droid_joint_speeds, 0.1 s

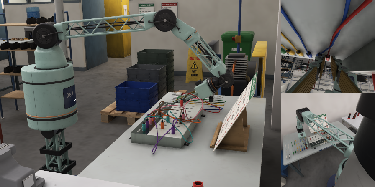R joints -17 81 59 15 99 11, 678 288 26, -87 -1 -50, 1 -100 0, 21. Torso joints 235. Base. Camera 1190 -1620 633, -35 90 -26, 94 35 -4

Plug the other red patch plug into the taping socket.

[0.00, 0.00, 0.00, 0.00, 0.00, 0.00, 0.88, 0.000, 0.000, 0.000, 0.00]
